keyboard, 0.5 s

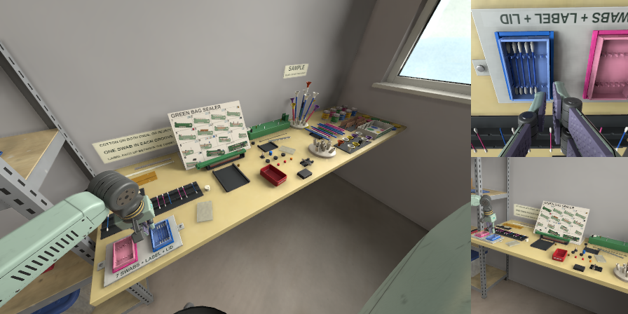R -295 502 286, -12 97 21, -87 0 -50, 8. Base. Camera 556, 0 59 80, 100 0 0

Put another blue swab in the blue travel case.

> a115 r2 w25
